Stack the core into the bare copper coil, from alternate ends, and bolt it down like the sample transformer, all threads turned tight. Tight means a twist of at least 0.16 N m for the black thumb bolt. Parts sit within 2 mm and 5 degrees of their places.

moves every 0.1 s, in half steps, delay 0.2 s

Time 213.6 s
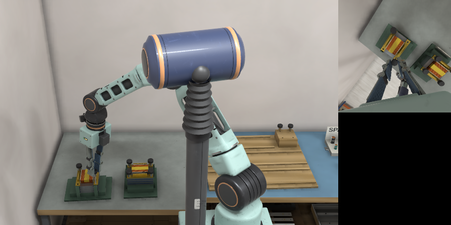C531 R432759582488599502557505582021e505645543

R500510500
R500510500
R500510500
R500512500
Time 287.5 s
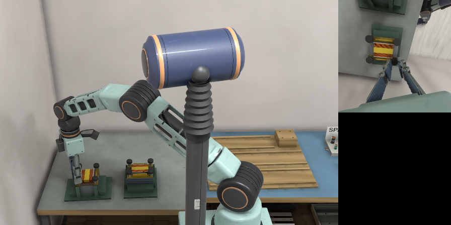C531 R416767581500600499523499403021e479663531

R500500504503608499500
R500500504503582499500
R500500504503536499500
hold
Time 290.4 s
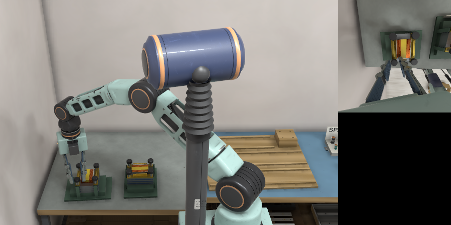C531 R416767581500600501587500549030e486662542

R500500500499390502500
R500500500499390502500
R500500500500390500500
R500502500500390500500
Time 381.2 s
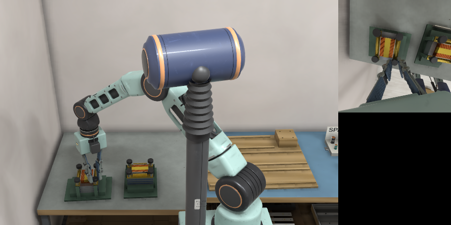C531 R431767583500600500589500545021e494652542

hold
hold
R500500500500508500500
R500500500500516500500
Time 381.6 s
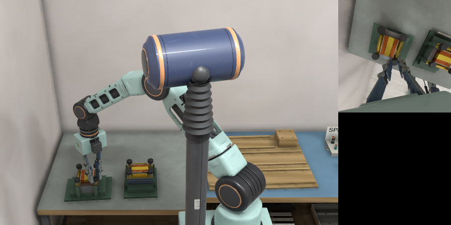C531 R431767583500600500579500561021e495652542

R500500500500518500500
R500500500500518500500
R500500500500520500500
R500500500500520500500
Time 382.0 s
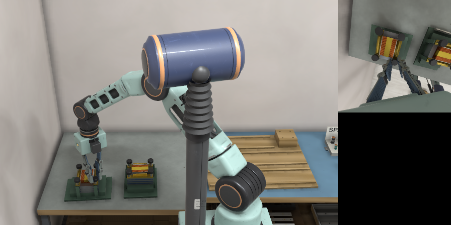C531 R431767583500600500585500553021e494652541

R500500500500514500500
R500500500500510500500
R500500500500508500500
R500500500500508500500
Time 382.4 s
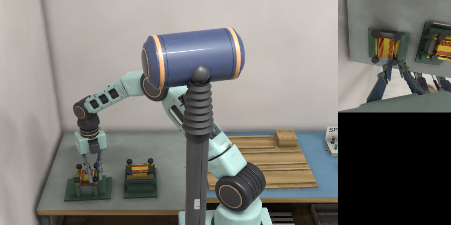C531 R431767583500600500590500543021e494652541

R500500500500508500500
R500500500500508500500
R500500500500508500500
R500500500500500500500
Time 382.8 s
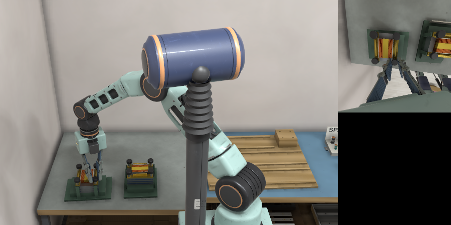C531 R432767583500600500592500539021e494652540

hold
hold
hold
hold
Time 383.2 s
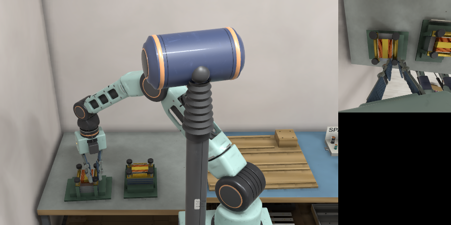C531 R432767583500600500593500538021e494652540

R500500500500498500513
hold
hold
hold
hold
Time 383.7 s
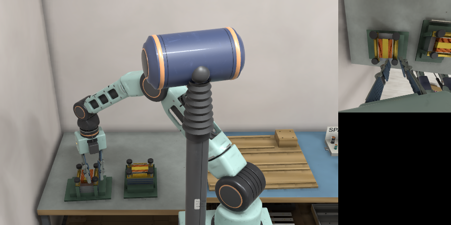C531 R431767583500600500592500539034e494652540

R500488500500496500500
R500474500500488500500
R497472503500484500500
R492480510500484500500
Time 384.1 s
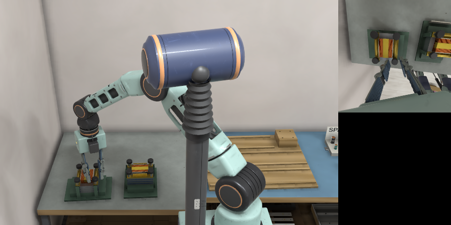C531 R431764582500600500591500543034e495651540

R482490521500484500500
R468498533500484500500
R457502542500484500500
R451502550500484500500
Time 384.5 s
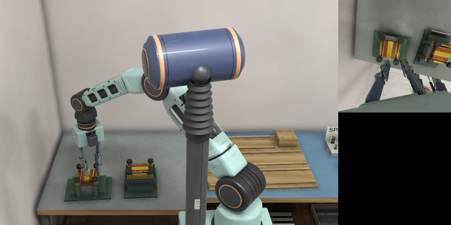C531 R428761587500600500585500553034e493654543

R453500551500484500500
R455502547500484500500
R463502535502486501500
R473500526501486503500
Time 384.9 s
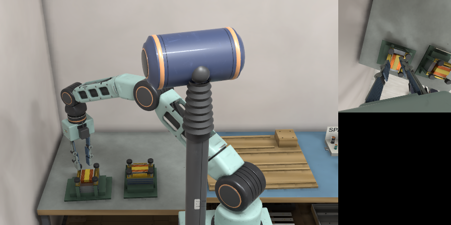C531 R417761598501600499577500563034e486668550

R486498514501490503500
R495500507
hold
hold
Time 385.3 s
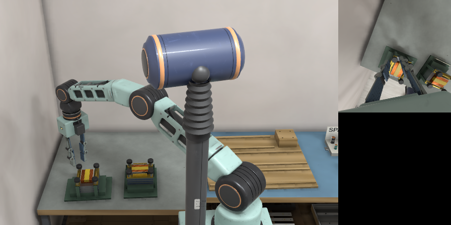C531 R414761601500600500573500569034e484674552

R500512500500500500497
R500524500500500500495
R500528500
R501524498500500500484
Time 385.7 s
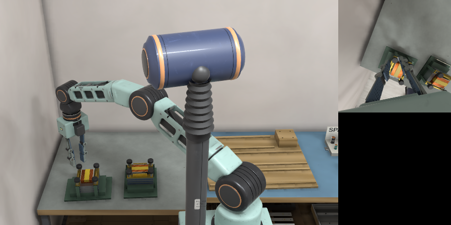C531 R414764601500600500573500569029e484675552

R501514498
hold
hold
hold
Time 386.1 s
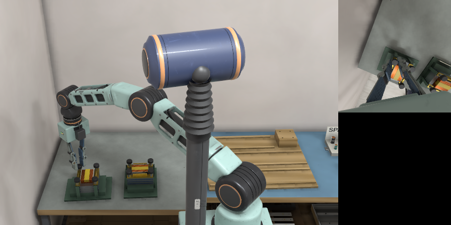C531 R414766601500600500573500569021e483676552

hold
R498504499500508500500
R498504499500514500500
R498504499500518500500
R498504499500520500500
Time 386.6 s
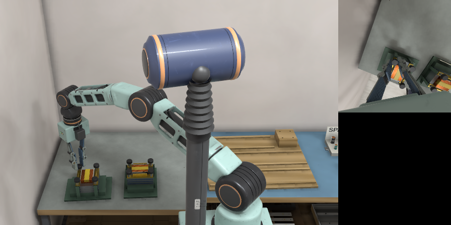C531 R414767601500600500576500565021e483676552

R501504498500514500500
R501504498498510499500
R501504498498508499500
R499502497500508500500
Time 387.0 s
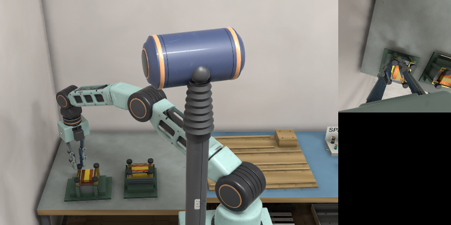C531 R414767601500600501582500557021e483676551

R499502497500506500500
R499502497500506500500
R499502497500512500500
R499502497498518499500
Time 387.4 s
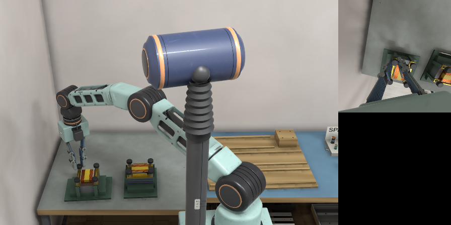C531 R414767601500600501585499553021e483676551

R498502499498520499500
R498502499499518502500
R499502497499514502500
R499502497500510500500
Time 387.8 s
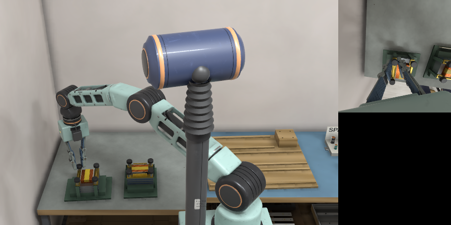C531 R414767601500600500591500542021e482676551

R498502499500508500500
R498502499500508500500
R498502499500506500500
R498502499500506500500
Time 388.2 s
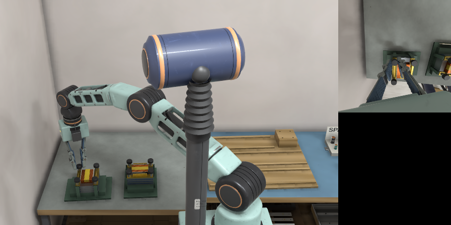C531 R414767601500600500593500536021e482676551

R499502497500508500500
R499502497500508500500
R498502499500508500500
R498502499500508500500
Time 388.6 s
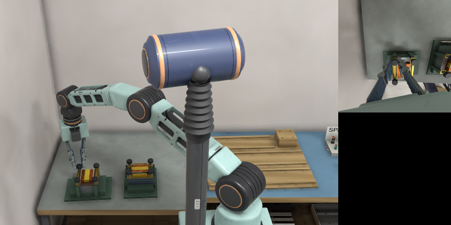C531 R414767601500600501595500532021e482676550

R498502499500508500500
hold
R498502499500506500500
R498502499500508500500
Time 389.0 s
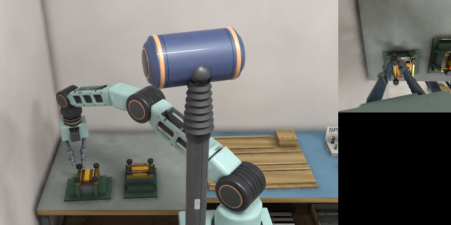C531 R414767601500600501596499528021e482676550

R498502499499508502500
R500500500500500500500
hold
hold
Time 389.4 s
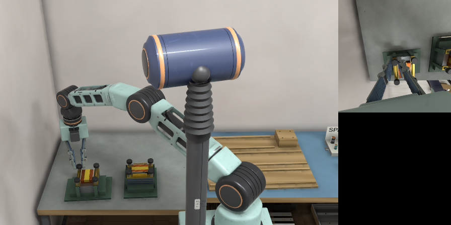C531 R414767601500600501597500525021e482676550

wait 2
R500500500500498500490
hold
R500500500500500500500
R500500500500504500500
R500500500500510500500
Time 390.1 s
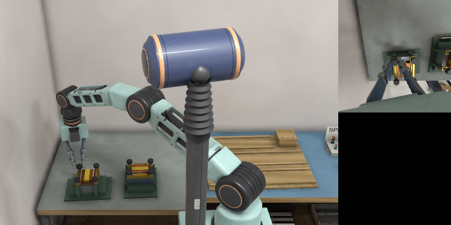C531 R414767601500600501597499526020e482676550

R500500500500516500500
R500500500500516500500
R500500500500510500500
hold
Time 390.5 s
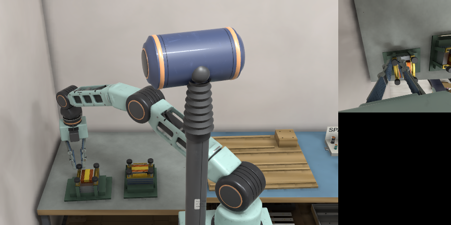C531 R414767601500600501598499519020e482676550

hold
R500500500500502500514
hold
hold
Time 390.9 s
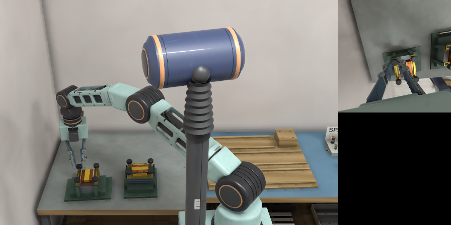C531 R414767601500600501599499516020e482676550

hold
R500496500
R500482500
R500472500
